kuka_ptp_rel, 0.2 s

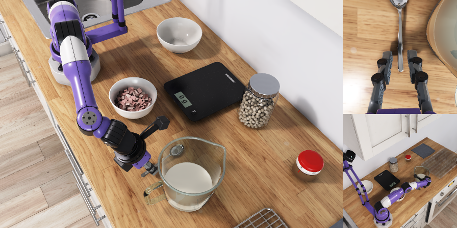R joints 13 62 53 -50 62 112, 431 16 25, -1 37 -93, 99 16 6, 22. Camera 813 -199 770, -51 37 -78, 53 85 5

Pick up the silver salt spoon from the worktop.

PTP_REL {A1 -0.19, A2 0.55, A3 0.29, A4 1.21, A5 -0.62, A6 -1.19}
